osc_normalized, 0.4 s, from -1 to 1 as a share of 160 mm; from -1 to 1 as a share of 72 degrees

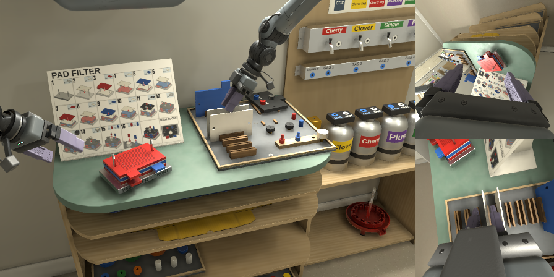R 245 -281 143, -8 55 -83, 99 16 0, 27. L -139 175 244, 41 -54 -73, 35 84 -43, 94. Base. Camera -954 -77 735, 85 -9 -51, -12 -99 -1

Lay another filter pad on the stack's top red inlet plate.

[-0.003, 0.000, -0.142, 0.000, 0.000, 0.000, 0.44, 0.000, 0.000, 0.000, 0.000, 0.000, 0.000, -1.00, 0.000, 0.000, 0.000]
